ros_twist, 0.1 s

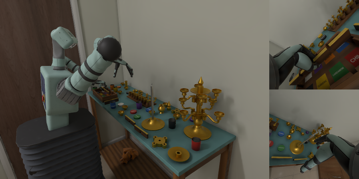R 360 -195 335, 0 -1 -100, 82 -57 1, 81, tips 13 -10 103, 18 89 104, 3 90 105. L 451 390 68, 23 2 -97, -97 -2 -23, 4, tips 12 -29 104, 17 -46 105, 4 -47 105. Base. Camera -75 -1038 580, 48 81 -33, 84 -53 -6

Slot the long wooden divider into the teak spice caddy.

right_twist: {linear: {x: 0.000, y: 0.000, z: 0.000}, angular: {x: 0.00, y: 0.00, z: 0.00}}
right_gripper: {position: 0.081}
right_thumb: {thumb_x: 0.000, thumb_y: 0.000, thumb_z: 0.000}
right_index: {index_x: 0.000, index_y: 0.000, index_z: 0.000}
right_middle: {middle_x: 0.000, middle_y: 0.000, middle_z: 0.000}
left_twist: {linear: {x: -0.005, y: -0.002, z: -0.018}, angular: {x: 0.04, y: -0.01, z: 0.02}}
left_gripper: {position: 0.000}
left_thumb: {thumb_x: 0.000, thumb_y: 0.000, thumb_z: 0.000}
left_index: {index_x: 0.000, index_y: 0.000, index_z: 0.000}
left_middle: {middle_x: 0.000, middle_y: 0.000, middle_z: 0.000}
cmd_vel: {linear: {x: 0.000, y: 0.000}, angular: {z: 0.00}}
